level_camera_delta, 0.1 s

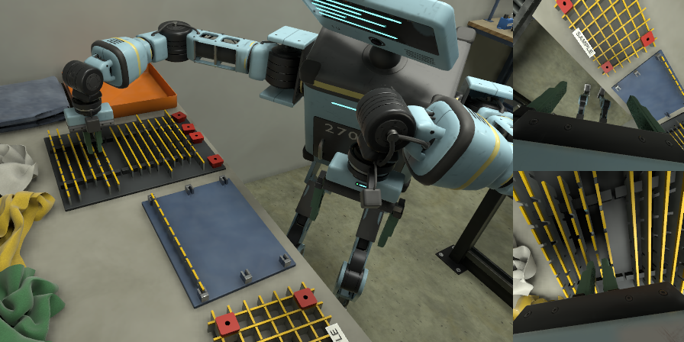R -379 664 906, -1 100 0, 86 1 50, 13. L 207 473 483, 0 100 0, -91 0 42, 110. Base. Camera 730, 6 61 79, 99 -10 0

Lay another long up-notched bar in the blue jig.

R500503500 L500500500 B500500500
